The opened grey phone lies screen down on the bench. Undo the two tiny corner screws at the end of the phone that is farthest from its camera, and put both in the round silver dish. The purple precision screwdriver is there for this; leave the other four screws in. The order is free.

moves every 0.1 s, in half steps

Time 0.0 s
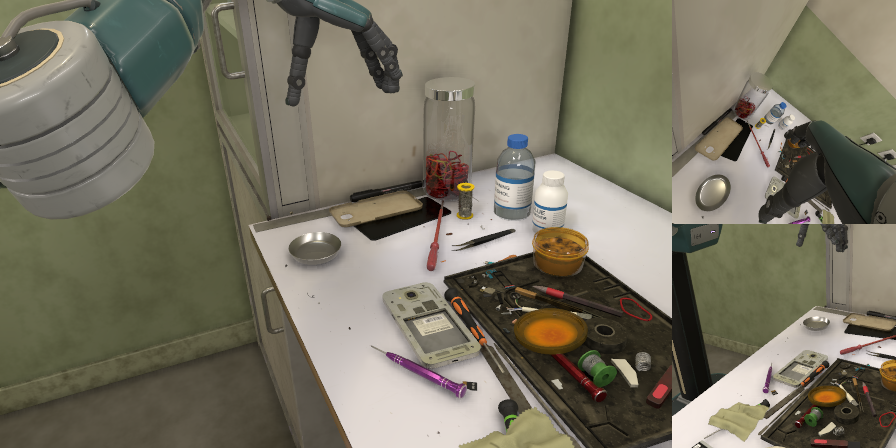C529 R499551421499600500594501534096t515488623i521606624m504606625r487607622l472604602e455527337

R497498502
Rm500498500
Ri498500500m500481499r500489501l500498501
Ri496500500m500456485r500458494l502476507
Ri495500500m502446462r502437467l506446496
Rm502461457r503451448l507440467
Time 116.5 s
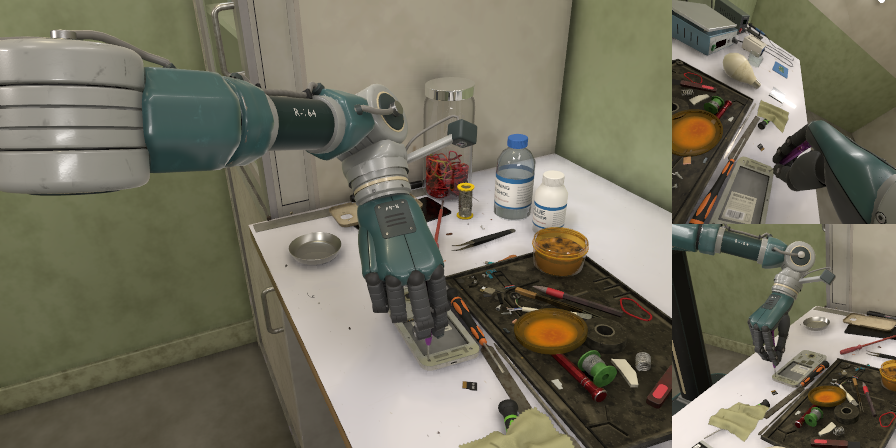C529 R518600368510599491515490402000t517541624i524554626m506550623r490541561l479540556e456528340

R493520497500482500500
R493520497501474502500r499500499
R493520497499468503500
R495520496499466503500
R493520497499466503500
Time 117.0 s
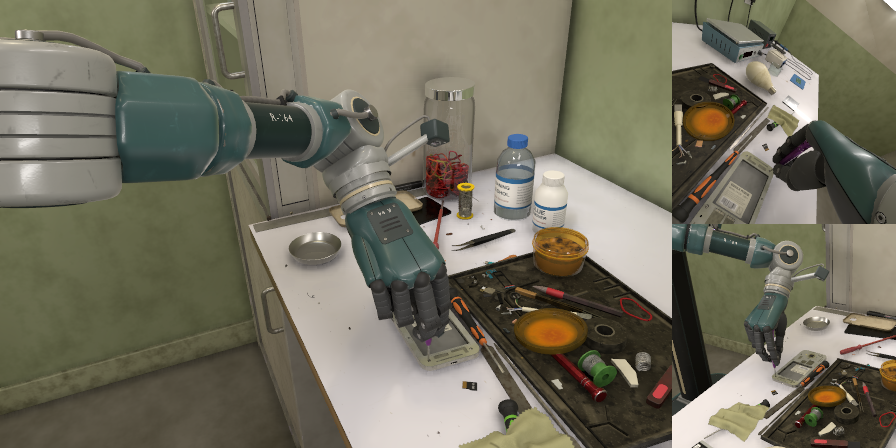C529 R518600368512599494538490408000t517541624i524554626m506550623r490541560l478540555e454527334

R493520497499478503500
hold
hold
hold
hold
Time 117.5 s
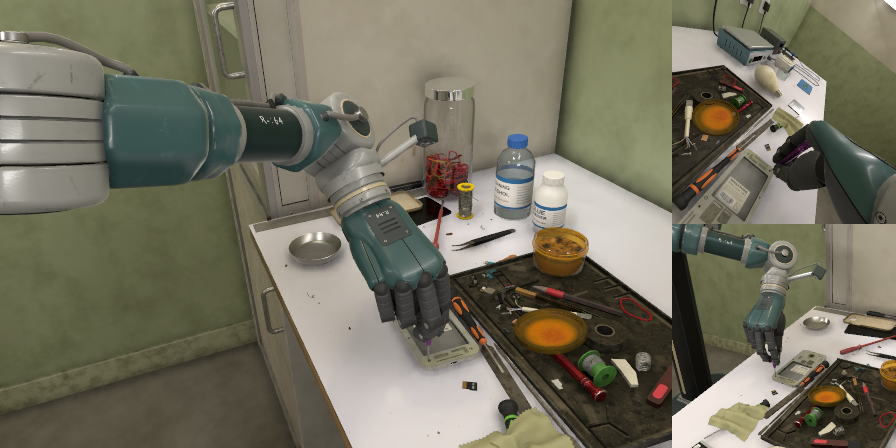C529 R517600368513599495544489411000t517541624i525554626m506550623r490541560l478540555e453526331

hold
hold
hold
hold
hold
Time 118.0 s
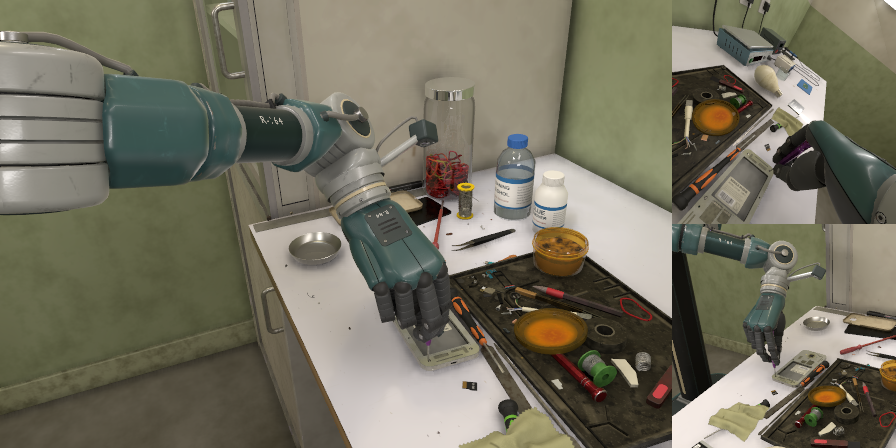C529 R517600367513599495544489411000t516541624i525554626m506550623r490541560l478540555e453526331

hold
hold
hold
hold
hold
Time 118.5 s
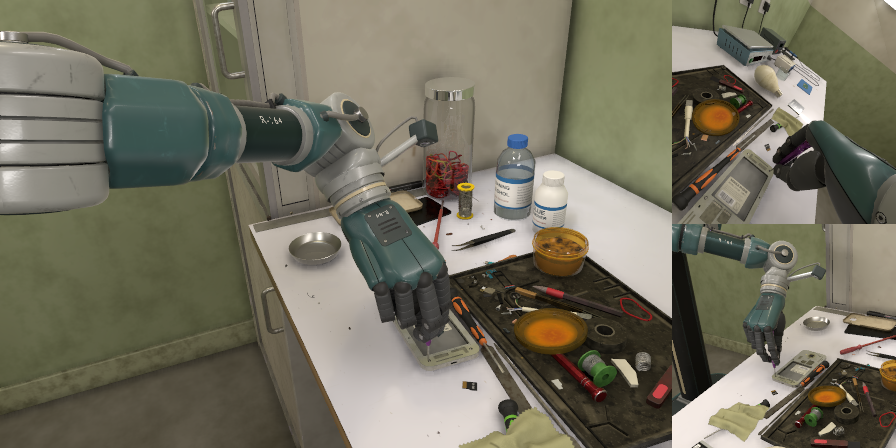C529 R517600367513599495544489411000t516541624i525554626m506551623r490541560l478540555e453526331

hold
Rt500506498i498495498m500500501
R496520498501498502500t500511496i498492497m500498499r500501499l500500499
R496520498501488502500t501515494i497490496m500496498r500501498l500501498
R495520496499476503500r500501497
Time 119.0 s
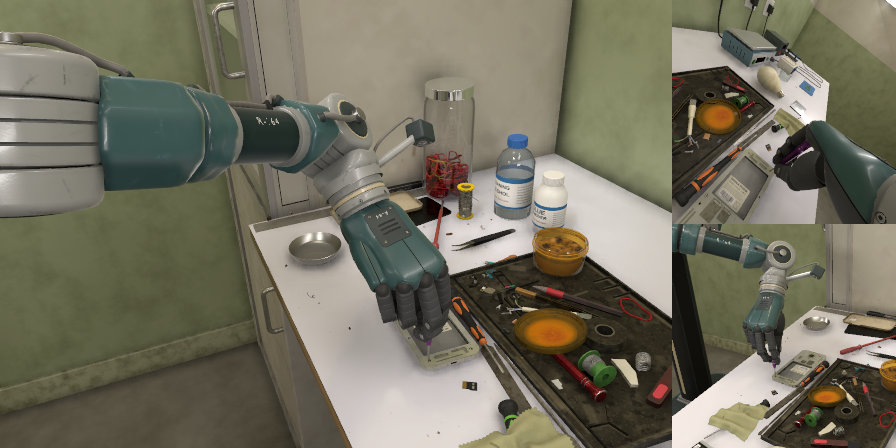C529 R517600368513599496548490413000t516542624i524552625m506550623r490542559l478541553e453526330

R495520496499466503500l501501498e487500468
R494520494498462501500r500501498l500501498e484498463
R494520494498460501500e482494464
R495520496498462501500e481502462
R495520496499474503500e487504475
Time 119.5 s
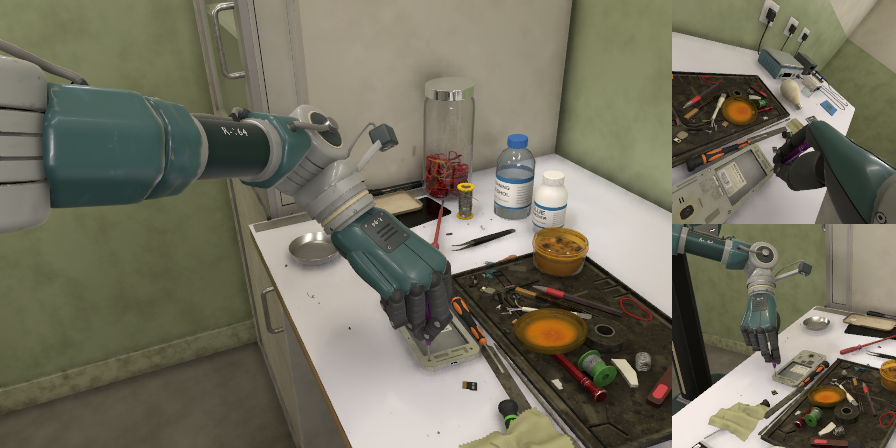C529 R517600367514599499573489432000t517542624i524552625m506548622r490543556l478542551e449524322

Re494508487
hold
hold
hold
hold
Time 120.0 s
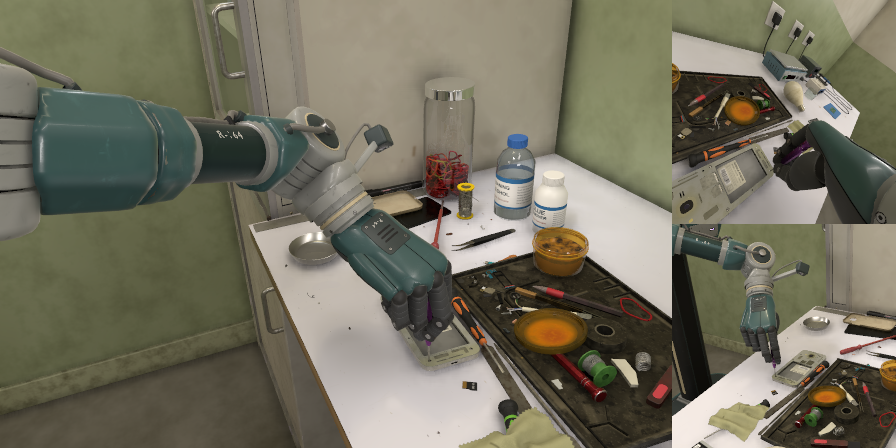C529 R517600367514599500575489434000t517542624i524552625m506548622r490543556l478542551e448524320

hold
hold
hold
hold
Rr500500499
Rt499509496i499495498m500502501r500500501l501499501
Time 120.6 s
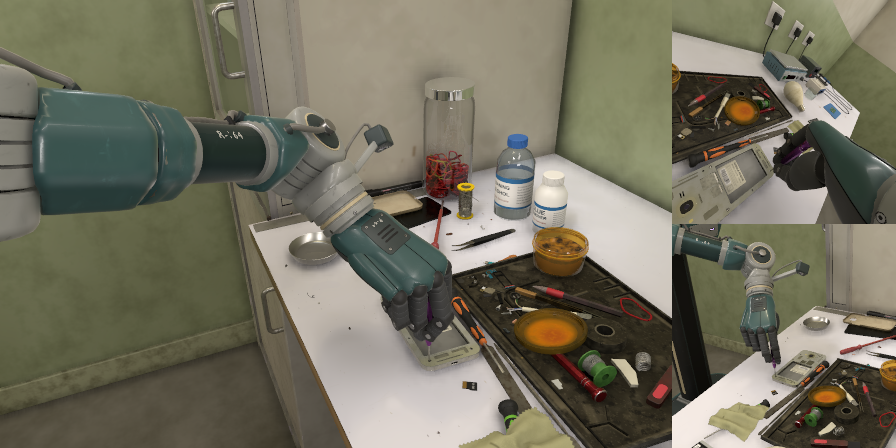C529 R517600367514599500575489434000t517542624i524552625m506548622r490543556l478542551e448525320

Rt498497499i501507500m501511502r500500503l501498503
Rt498485501i500513500m501514502r500498508l500499505
Rt498482501i500517501m501519503r500499504l501498506
Ri500512500m500517502r500500502
Ri499505499m500509501r500500502l501499503
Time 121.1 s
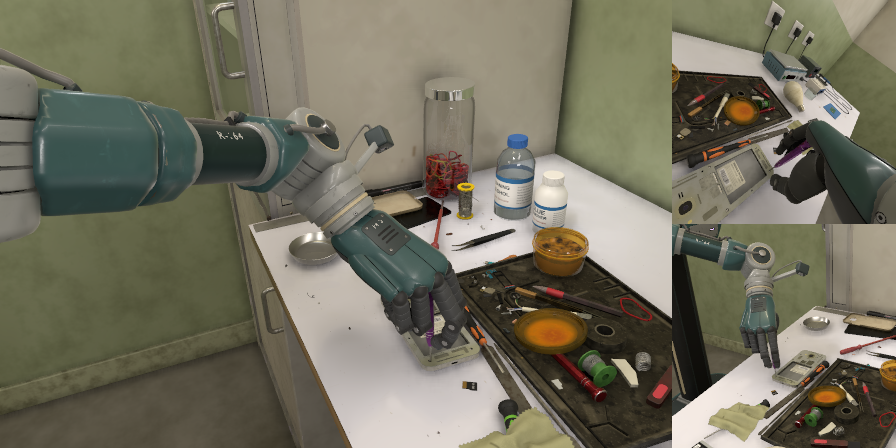C529 R517600367514599500574489434030t515525624i524570626m506570625r490541562l479539558e448525320

Rt500498500i499500499m500502500
Rm500499500r500500502
Rr500500502
Rr500499501
Rr500499501
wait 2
Ri500501501
Rt500495501i500508502m499494497
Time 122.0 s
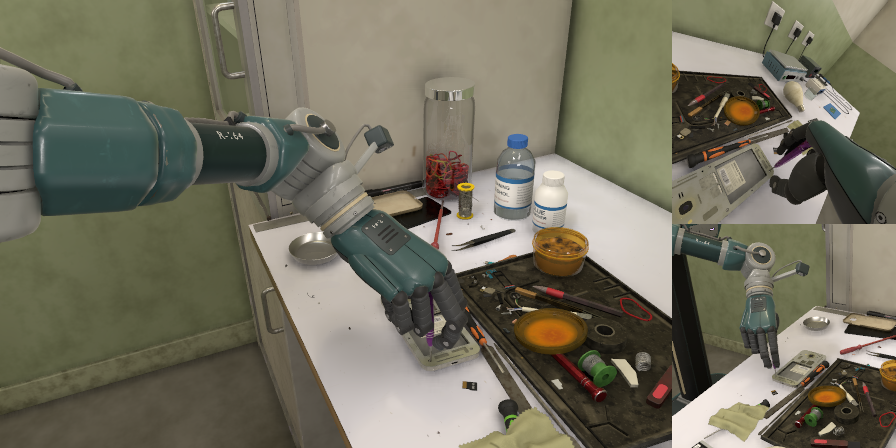C529 R517600367514599500574489434031t515524624i524570626m506569625r490540566l479539559e448525320

Rt500483502i497519502m499480483
Rt500473500i495526500m499475465
Rt500472498i493526497m500483457
Rt500480497i494517496m501494473
Rm501500486
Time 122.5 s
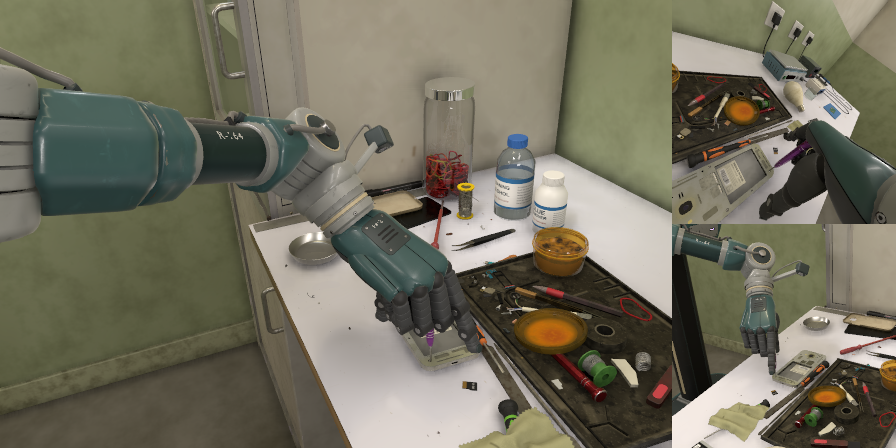C529 R517600367514599500574489434069t515489623i516604624m506543578r490540566l479539559e448525320

Ri499502499
hold
Rt500503501i500496501
Rt500509502i500492501
Rt500511501i500489500
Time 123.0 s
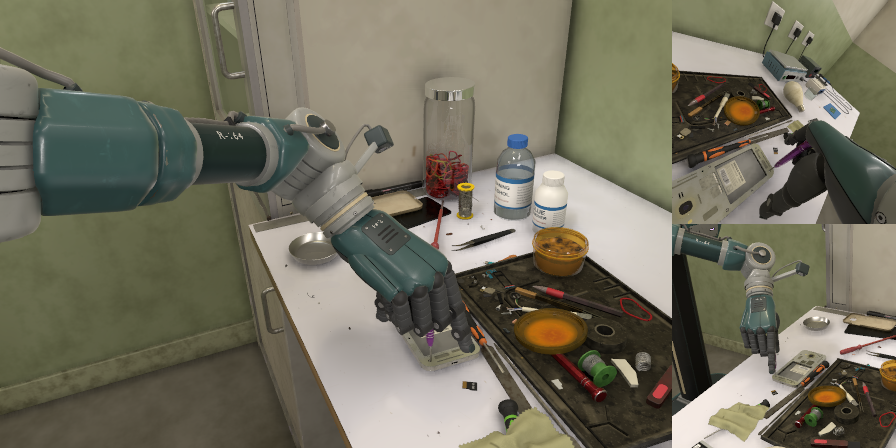C529 R517600367514599500574489434060t515494625i515594627m506543575r490540566l479539559e448525320

Rt500512500
Rt500510499i500497498
Rt500511500i500494499
Rt500513500i500489500
Rt500512500i500488500
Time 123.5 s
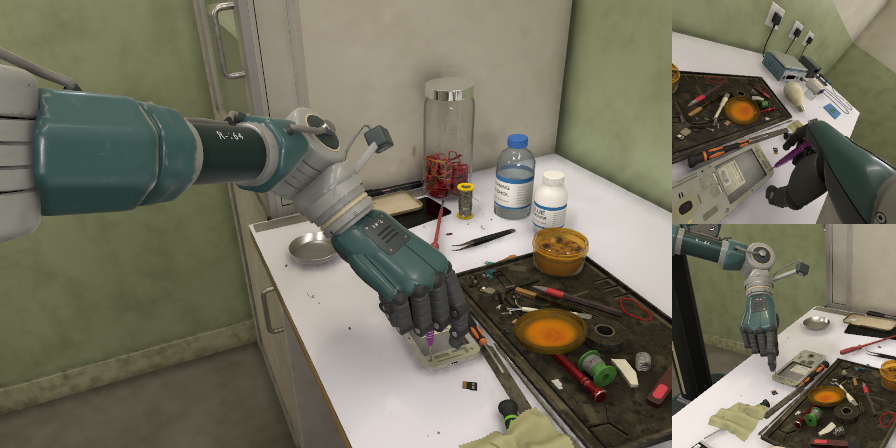C529 R517600367514599500574489434035t515513624i515581625m506543575r490540566l479539559e448525320

Rt500511500i500488500
Rt500509500i500488500
Rt500508500i500489500
Rt500508500i500495500
Rt500503500i500497500
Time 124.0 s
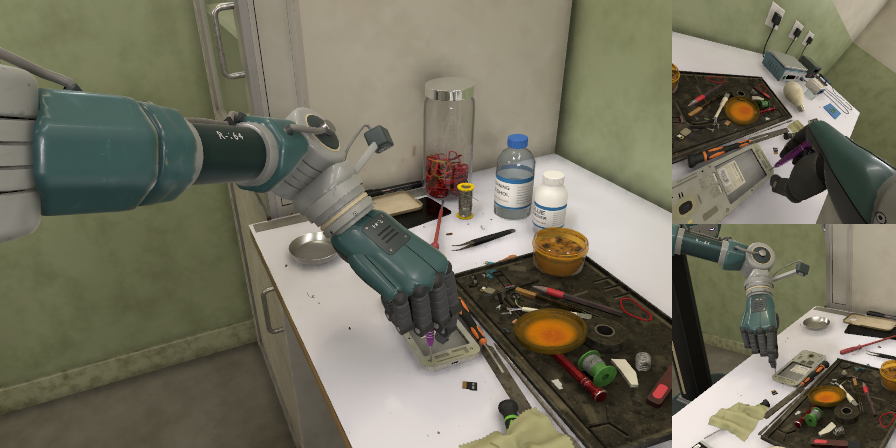C529 R517600367514599500574489434014t515526624i515567626m506543574r490540566l479539559e448525320

Rt500503500
Rt500503499i500494499m500500499
Rt499500500i500499500m500501500
Rt500501500
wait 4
Rt500503500i500496500
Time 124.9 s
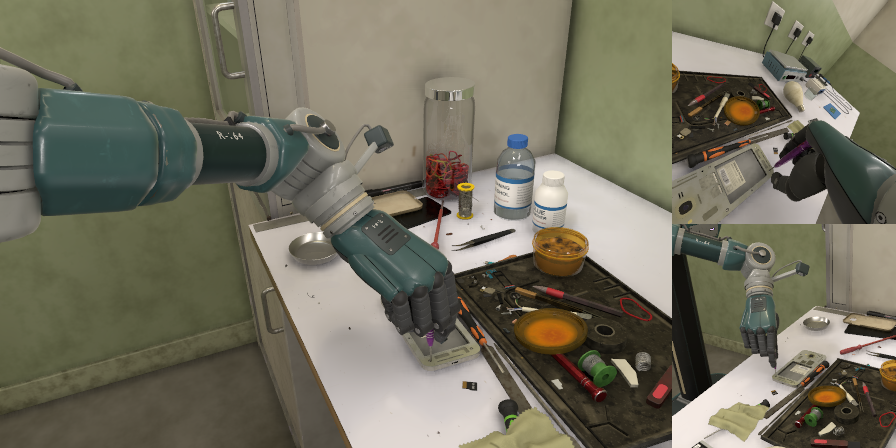C529 R517600367514599500574489434011t515529624i516565626m506544574r490540566l479539559e448525320

Rt500504500i500495500
Rt500504500i500494500
Rt500504500i500499499
Rt500504500i500499499
Rt500504500
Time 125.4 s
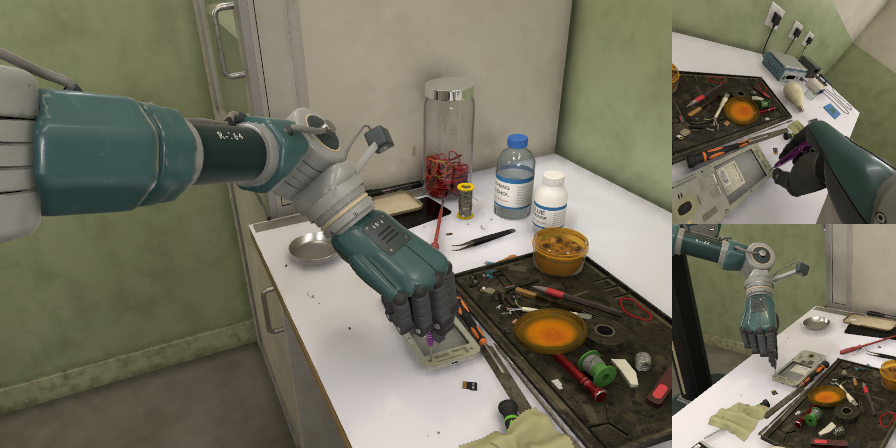C529 R517600367514599500574489434003t515535624i515562625m506544575r490540566l479539559e448525320

Rt500504500i500499500m500499500
Rt500504500i499500500
Rt500504500i500499500
Rt500504500
Rt499502500i500498500
Rt500507497i501491497m500500498r500500499l500500499
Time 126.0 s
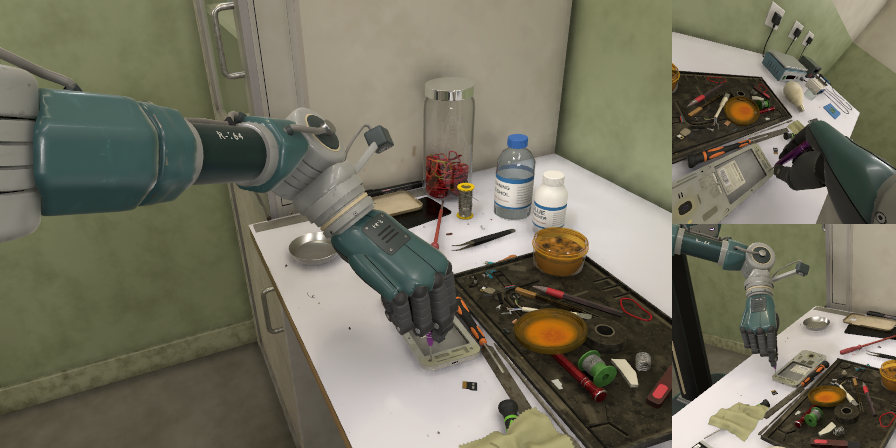C529 R517600367514599500574489434000t515540625i515562626m506543575r490540566l479539559e448525320

Rt502514494i503483494m500500497r500500497l500500497
Rt502518492i503480492m500500497l501500497
Rm500500497r500500497
Rm500500497r500500497l501501497
Rm500500497
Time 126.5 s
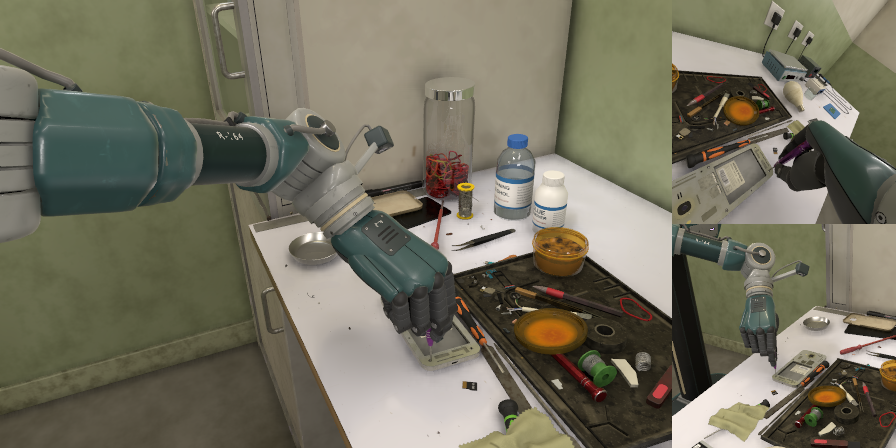C529 R517600367514599499574489434000t515542624i515560625m506544570r490540561l479539555e448525320

Rm500500497r500500497l500500498
Rm500500497r500501497l500500498
hold
Rm500500497r500501498l500501498
Rt502515494i503483494
Rt501507498i501492498m500500499l500501500
Rt500499500i500501500m500500502r500500501l500499501
Rl500499501
Rt500499500i500501500
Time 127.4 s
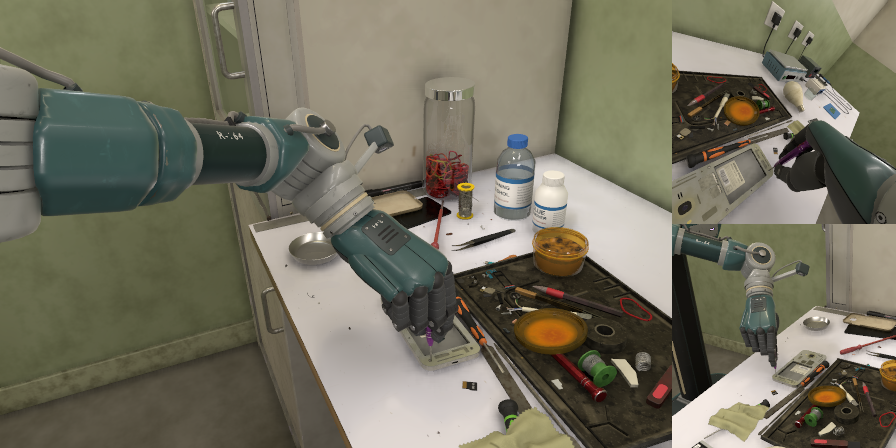C529 R517600367514599500574489434000t515540624i515563626m506544567r490541558l478540553e448525320

Rt500498500i500501500
Rt500497500i500503500
hold
Rt500496500m500500501r500499501l501500501
Rt500494500i499499500m500499503r500500503l501500503
Ri500497500m500499505r500500504l501499503
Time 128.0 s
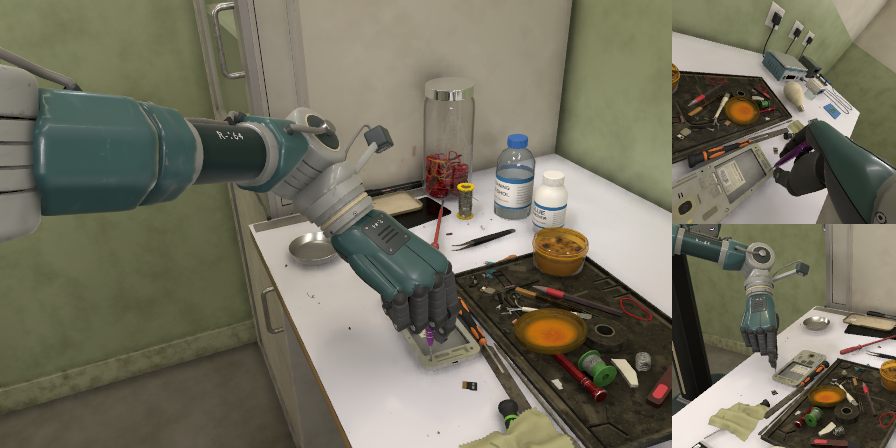C529 R517600367514599500574489434005t515535624i515565626m506544568r491541560l479539554e448525320

R496518500m500500505r500500503l500499503
R498514501m500500502
R499514503t501499501m500500502r499500502l500500502
R498514501
Rt500499500r500500502l500500502
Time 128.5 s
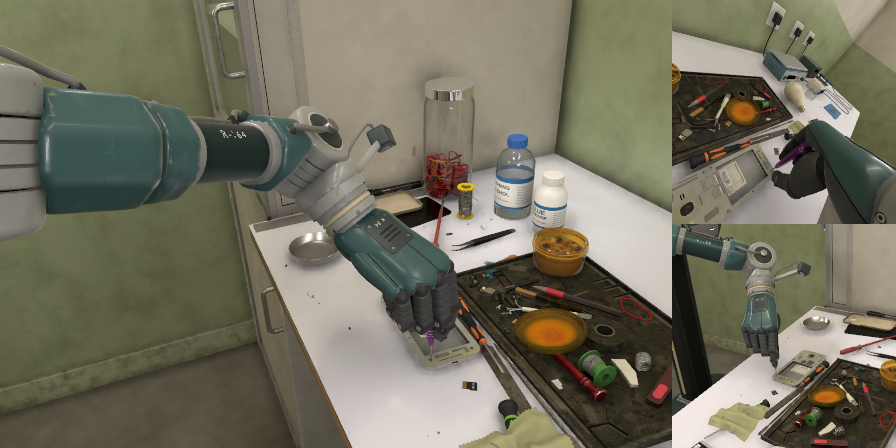C529 R518600368514599500575489434007t515531625i515563626m507543573r490541564l479539558e448525321

Rr500500502
hold
Rt500505500i500495500
Rt500505500i500494500
Rt500505500i500499500
Rt500504500i500500499
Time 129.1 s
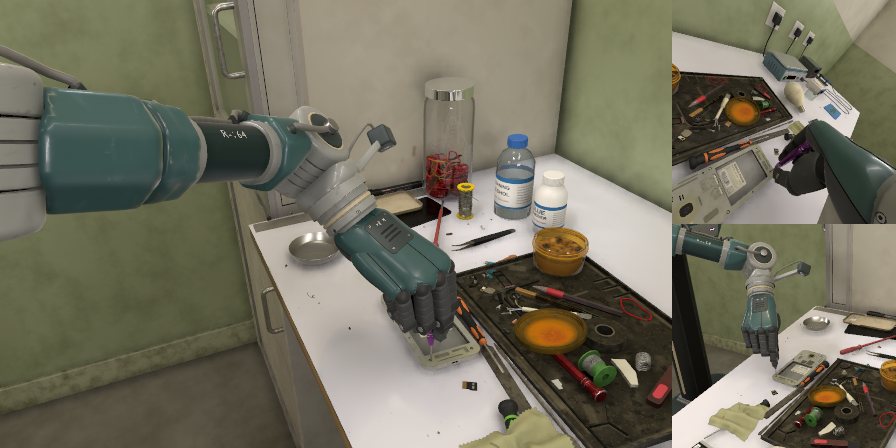C529 R518600367514599500574489434001t515536624i515562626m507543574r490541565l478538559e448524320

Rt500504500
Rt500504500
Rt500504500
Rt500504500
Rt500504498i501494498
Rt501508496i502489496m500500497r500500498l501501498
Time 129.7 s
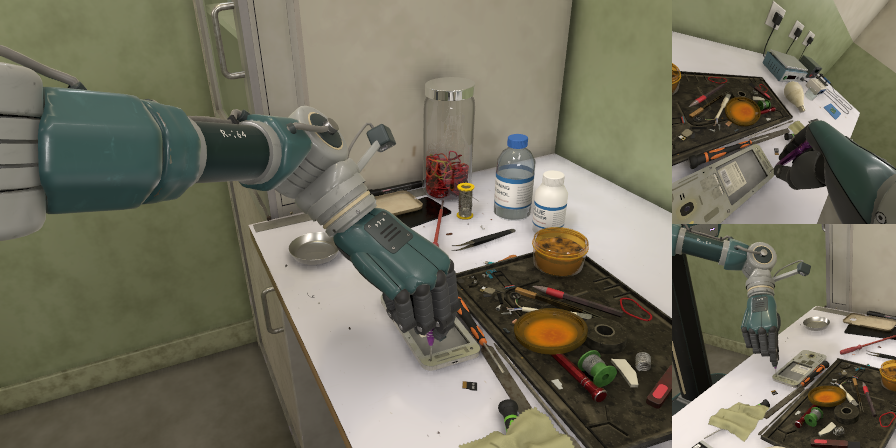C529 R518600368514599500575489434000t515541625i515562625m507543574r490541565l478538559e448525320

Rt501512494i502485495r500500497l501501497
Rt501512495m500500497r500500497
Ri502487496m500500497r500500497l501500498
Rm500500497r500500497l501501498
Rm500500497l500500498
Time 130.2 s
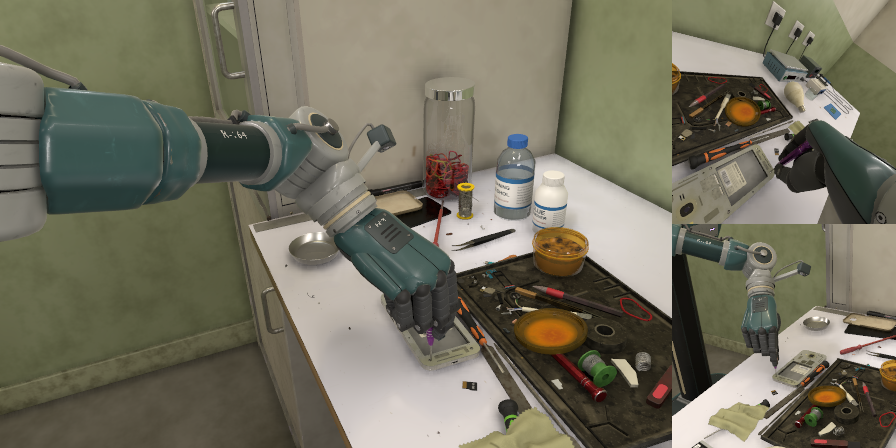C529 R518600368514599500575489434000t515541623i516560625m507543569r490541561l479540555e448525320

Rm500500497r500501497l500500498
hold
Rm500500497r500501497l500501498
hold
hold
Rm500501498r500501499l500501499
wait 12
R494508499
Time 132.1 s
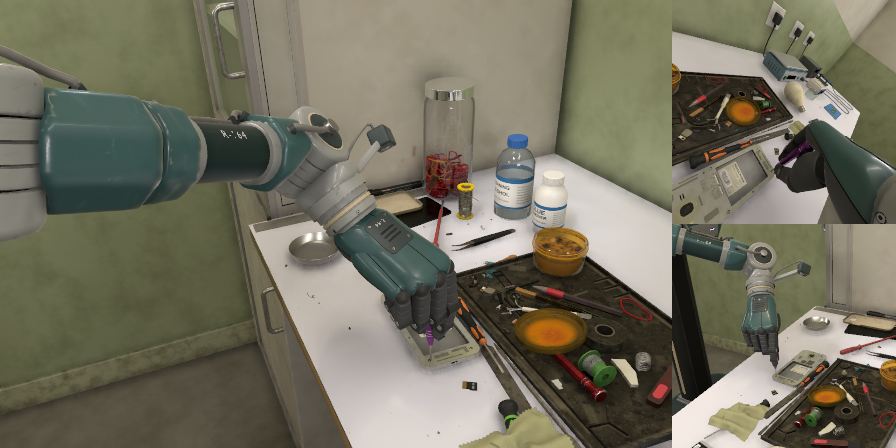C529 R518600368514599500575489434000t515541623i516560625m507545563r490543556l478541551e448525320

R497502499
R497496499
R497492499
R497488499
R497484499t501508498i501492498r499501499
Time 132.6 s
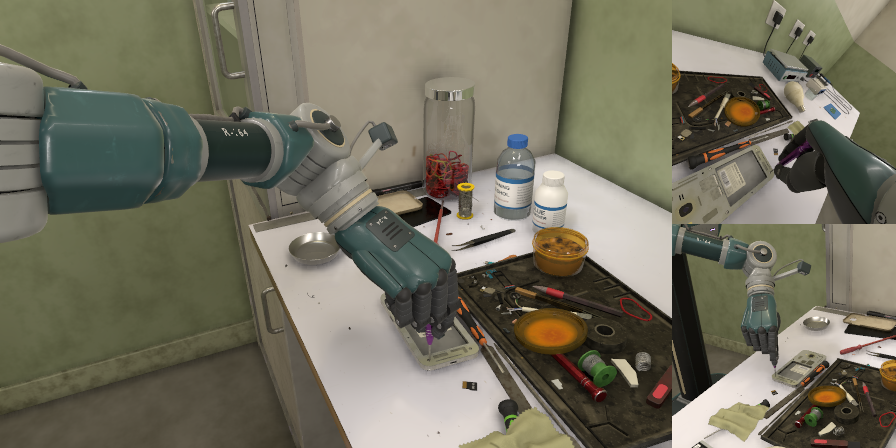C529 R518599367513599500575490434000t515541624i516560625m507545563r490543556l478541551e448524320

Rt501504499i501495499r499501500
R497494502m500500501r500500501l500500501
Rm500500502
Rt501506498l501500501
hold
hold
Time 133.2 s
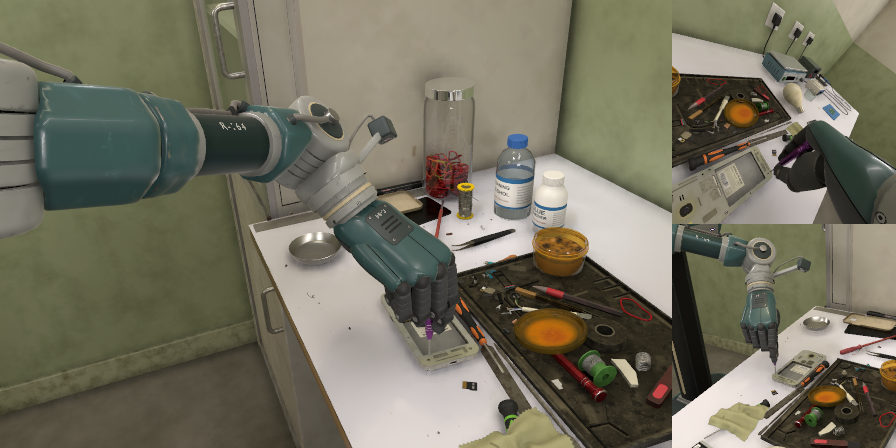C529 R518598367513599500575490434000t516540624i516560625m507545565r490543557l479541552e448524320

hold
hold
R496502500499500498500
R494506501496500498500
R496508500
R498506501
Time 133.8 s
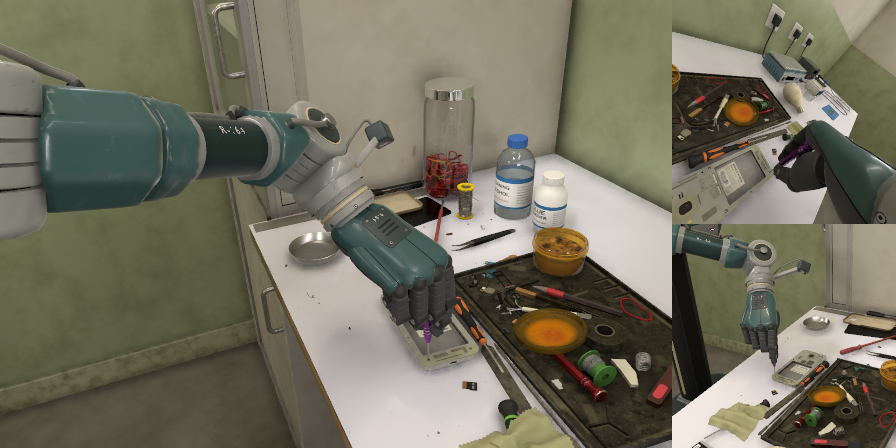C529 R517599367514599498575488434000t516540624i516560626m507545565r490543557l479541552e448524320

hold
hold
hold
R497500502
R497502502
R497504502
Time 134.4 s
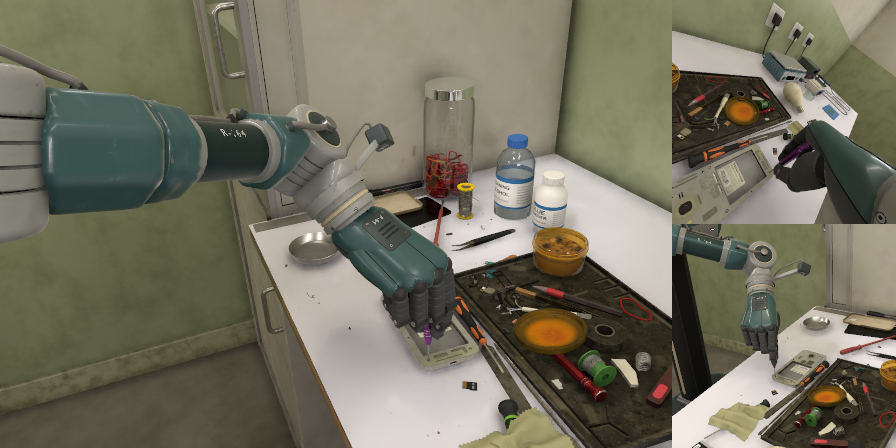C529 R517600367514599498574488434000t516540624i516560626m507545565r490543557l479541552e448524320

R498504501
Rt500506498i500493498r500499501
Rt500507498i501491497r499500500
Rt501509497i502490497m500500499r500500499l500500499
Rt501511496i502489496
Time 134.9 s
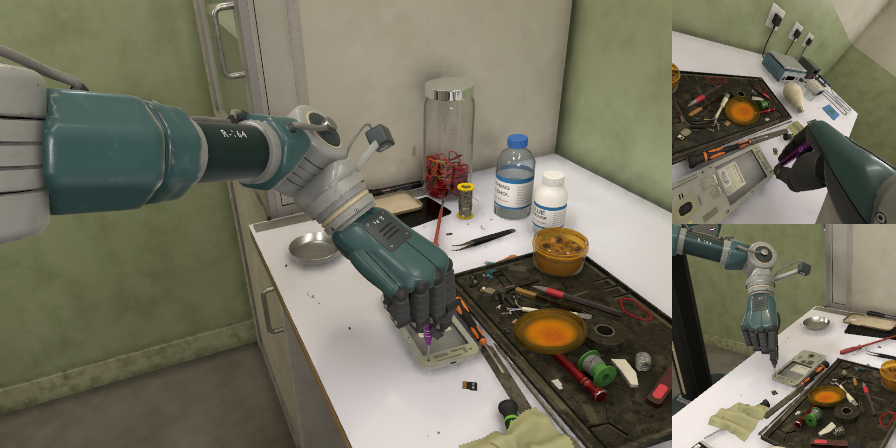C529 R517600367514599498574488434000t516540624i516559625m507545564r490542557l478541552e448525320

Rt501512496i502488496r500501499
Rt502513495i502487495
Rm499501499
Rr500500499
R496504500500496500500m500500499
R496504500500484500500e493494488
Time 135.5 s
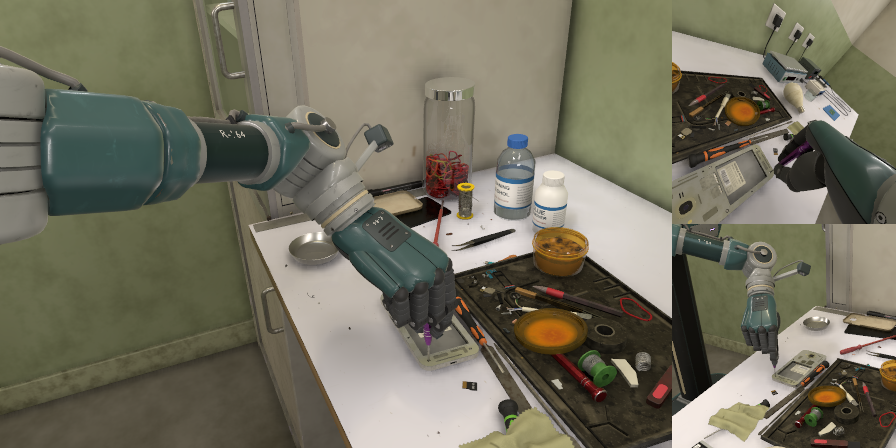C529 R517600368514599498576488436000t516541624i516559625m506545563r490543556l478541551e448525320

R497506499500472500500
R497506499500466500500
R496506500500468500500
hold
hold
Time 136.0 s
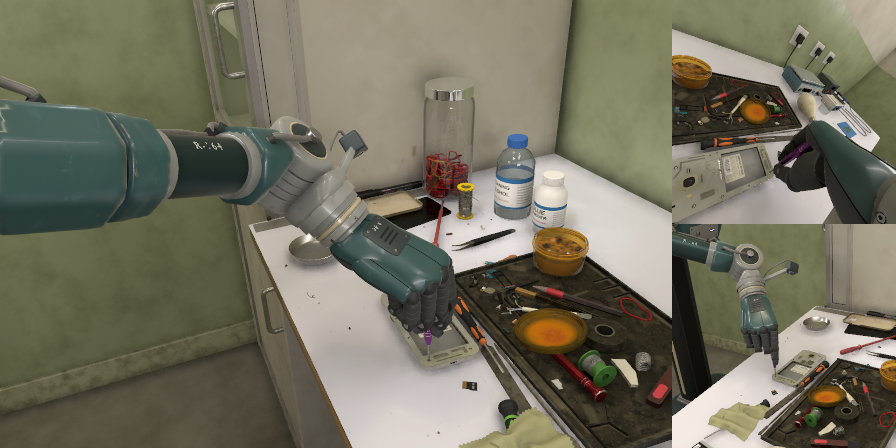C529 R517600367515599501588488453000t517541624i516559625m507545562r490543556l478541551e444524314

R498506501498498501500
hold
hold
hold
hold
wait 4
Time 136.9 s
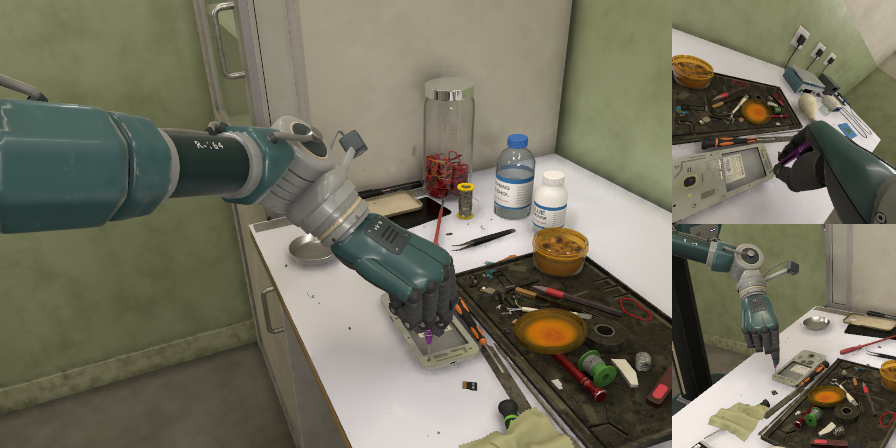C529 R517600368514599501588488454000t517541624i516559625m507545562r490543556l478541551e445524315

Rt500513495
hold
hold
hold
hold
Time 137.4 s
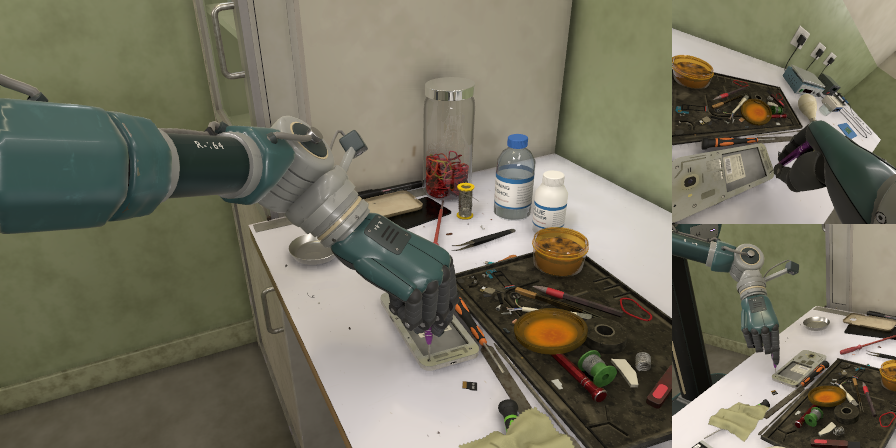C529 R517600368514599501588488454000t516541624i516559625m507545562r490543556l478541551e445524315

R496506498500490500500
R495506496500482500500
R495506496500476500500
R495506496501476502500
R496506498499484503500
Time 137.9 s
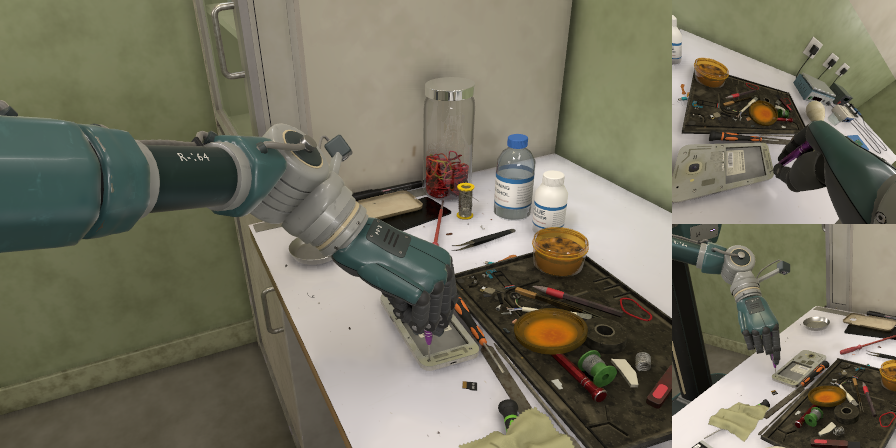C529 R517600367514599504594488469000t517541624i516559625m507545562r490543556l478541551e442524310

hold
hold
R496506500500500500500
hold
hold
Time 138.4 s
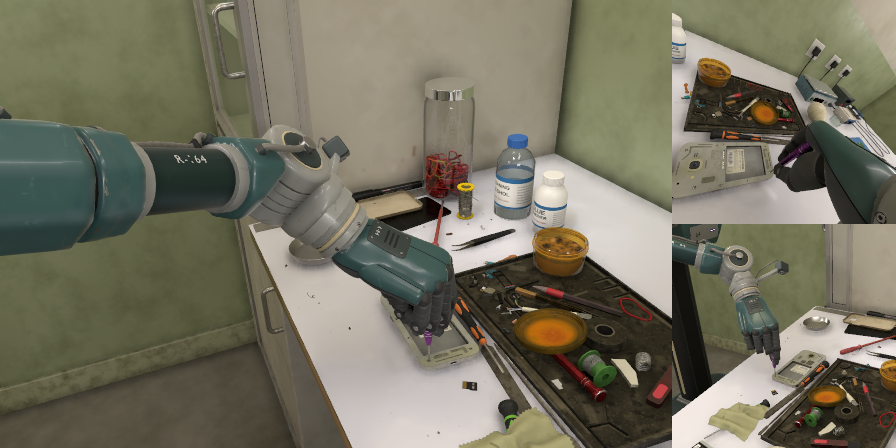C529 R517600367514599504595488470000t516541624i516559625m507545562r490543556l478541551e441524310

R497508499498486501500
R497508499498474501500
R496508498500468500500e481498477
R495508496500470500500
R496508498500480500500
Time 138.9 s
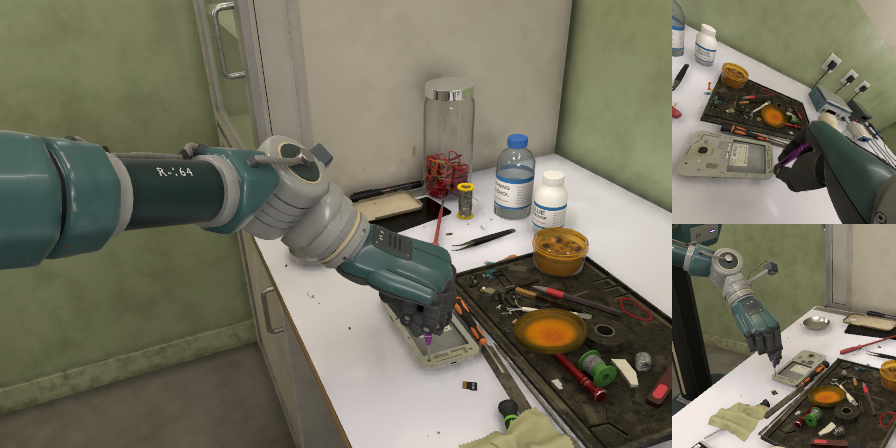C529 R517600367513599506599487490000t517541624i516559625m507545562r490543556l478541551e438524306

hold
hold
hold
hold
hold
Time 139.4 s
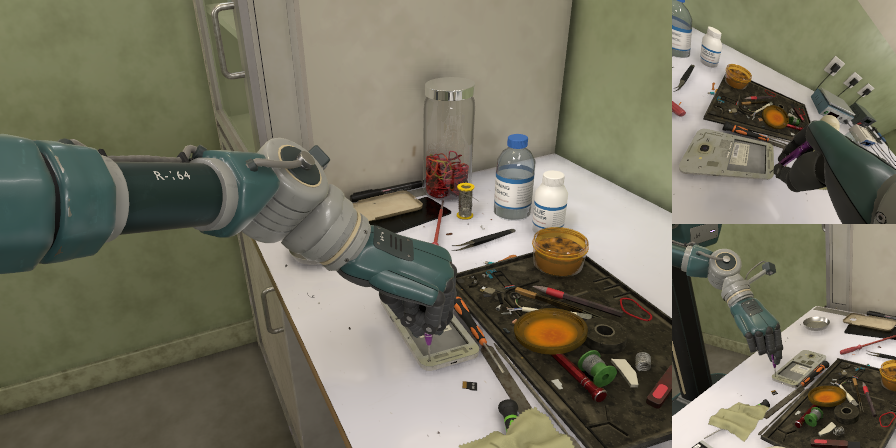C529 R517600367513599507599487492000t516541624i516559625m507545562r490543556l478541551e437524305

hold
R496510498498490501500
R496512498498482501500
R496514498499476503500
R495514496499476503500e488514484
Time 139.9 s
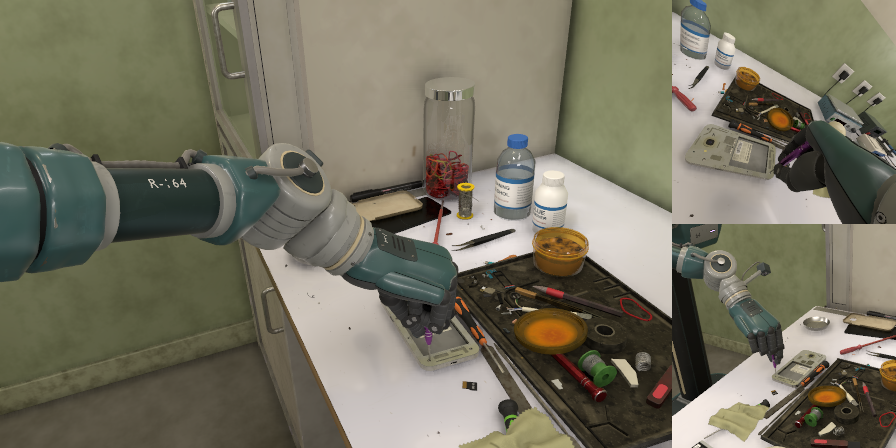C529 R517600367512599508599488504000t516541624i516559625m507545562r490543556l478541551e436524304

R495516496498476501500e488520484
R495514496500478500500e491512489
Rt499512496
R496514498499494503500
hold
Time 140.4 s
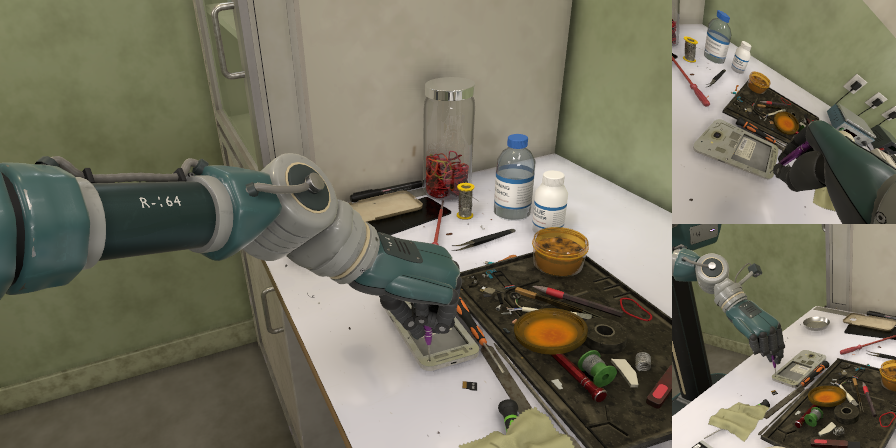C529 R517600367511599510598487516000t517541624i516559625m507545562r490543556l478541551e434526301

hold
hold
hold
R495518496498492501500
R495520496498482501500
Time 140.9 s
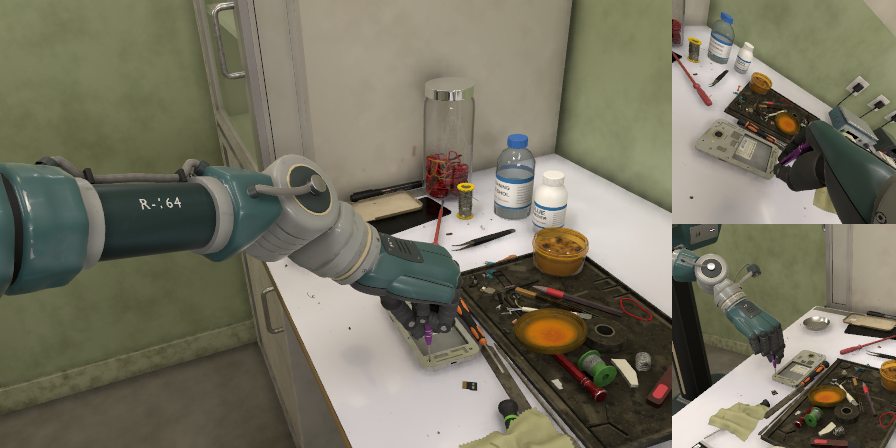C529 R517600367511599510597487520000t516541624i516559625m507545562r490543556l478541551e434526301

R494522494498476501500
R495524496498474504500
R495524496498474504500e498512497
R495524496498474504500t500513495
R496522493499476503500
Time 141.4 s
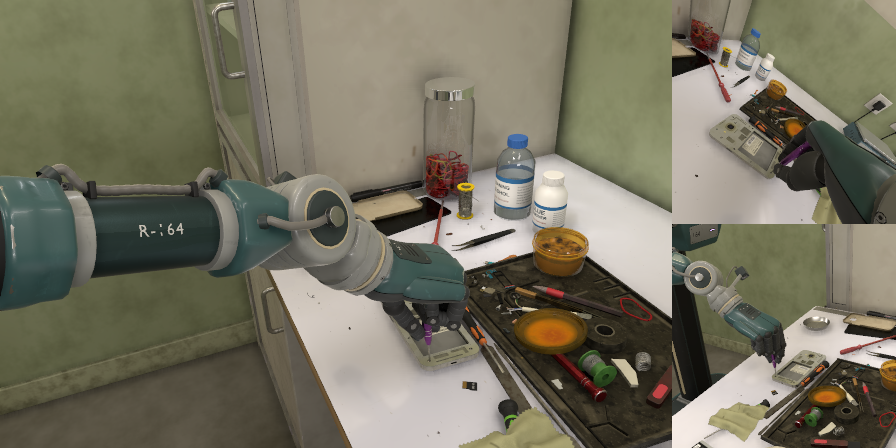C529 R517600367509599513590487541000t517542624i516559625m507545562r490543556l478541551e433526300

R496522493499476503500
R497522495
R495522496497494502500
hold
hold
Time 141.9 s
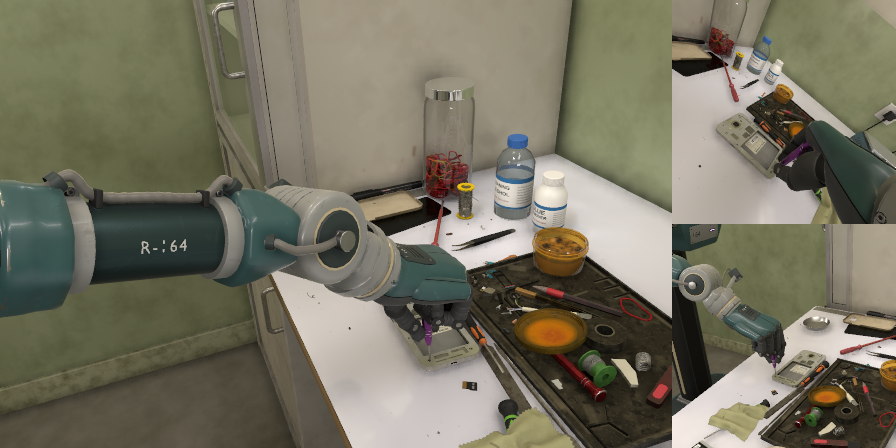C529 R517600367508599513586486548000t517542624i516559625m507545562r490543556l478541551e433526300

hold
hold
hold
hold
hold
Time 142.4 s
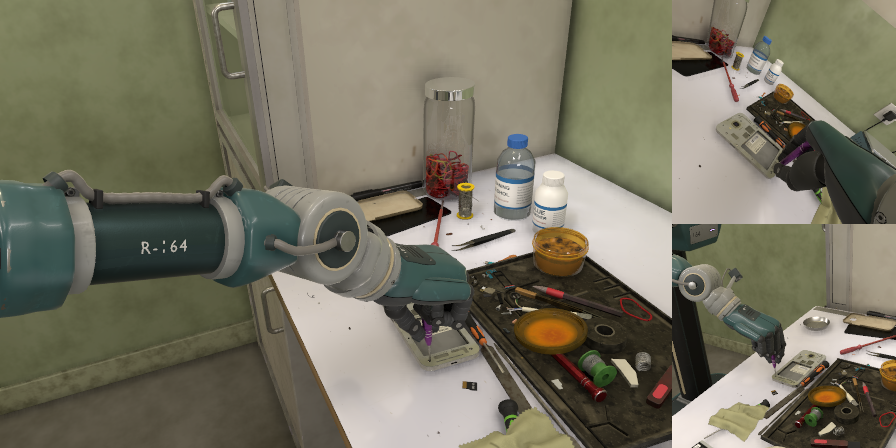C529 R517600367508599513586486548000t517542624i516559625m507545562r490543556l478541551e433526300

hold
hold
hold
hold
hold
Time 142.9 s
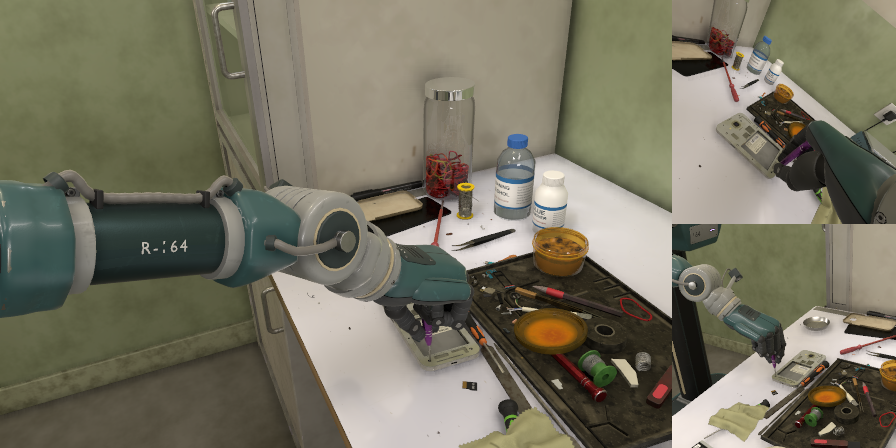C529 R517600367508599514586486548000t517542624i516559625m507545562r490543556l478541551e433526300

hold
hold
hold
hold
hold
hold
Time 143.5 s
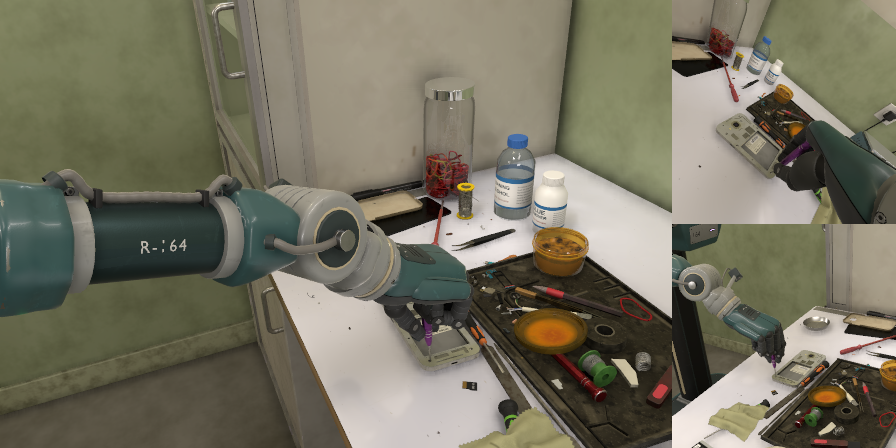C529 R517600367508599514586486548000t517542624i516559625m507545562r490543556l478541551e433526300

hold
hold
hold
hold
hold
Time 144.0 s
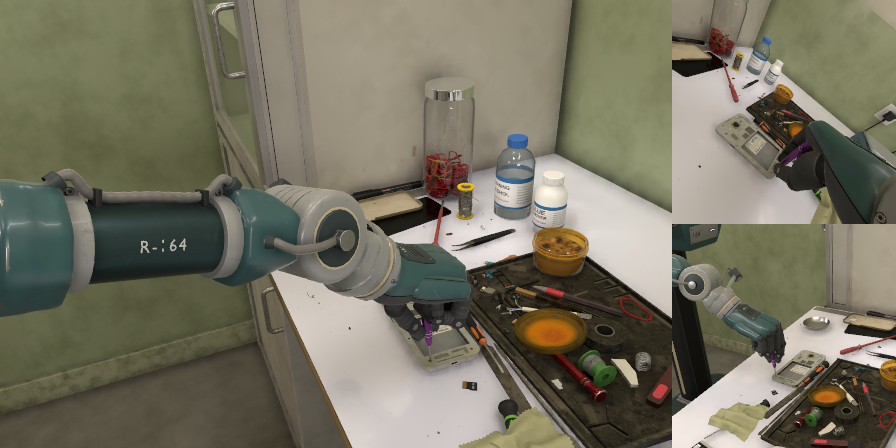C529 R517600367508599514586486548000t517542624i516559625m507545562r490543556l478541551e433526300

hold
hold
hold
hold
R495522496498486504500
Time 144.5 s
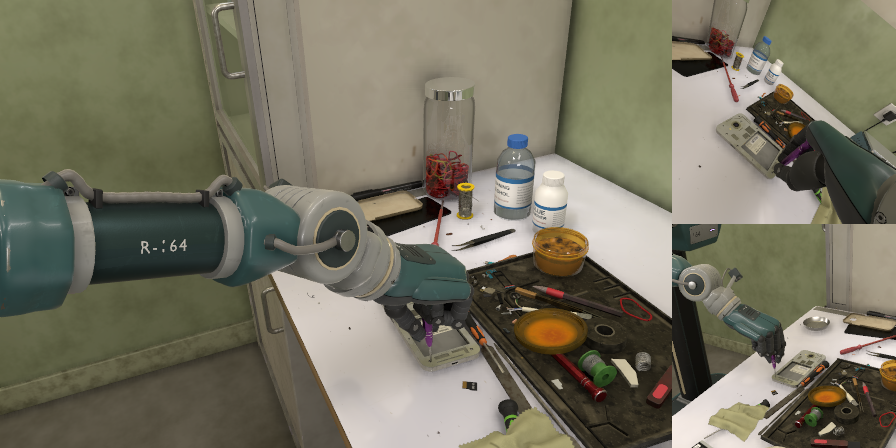C529 R517600367508599514586486548000t516542624i516559625m507545562r490543556l478541551e433526300

R497522495498474504500
R497522495497468502500
R495522496497466502500
R495522496497466502500
R495522496498468504500
